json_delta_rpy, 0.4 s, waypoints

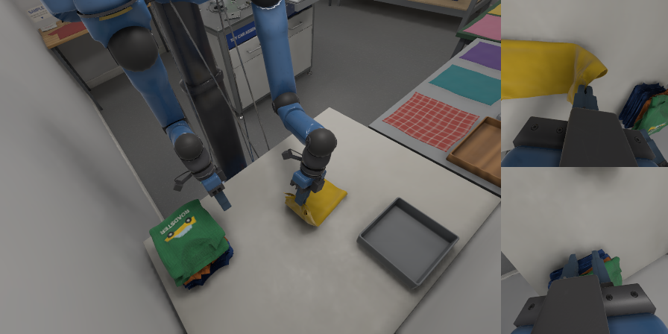R 334 -240 131, 38 0 -93, 92 -10 38, 28. L 482 -46 102, 0 -33 -94, -2 -94 33, 3. Base. Camera 760 -329 796, -56 28 -78, 61 77 -16

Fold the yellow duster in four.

{"right": {"position": {"x": 0.1, "y": -0.1, "z": -0.1}}, "left": {"position": {"x": -2.6, "y": 43.4, "z": 0.5}, "rotation": {"roll": -5.9, "pitch": 0.2, "yaw": 0.0}, "grip": 0.00}, "base": {"forward": 0.1, "left": 0.0, "turn_left": 0.0}}
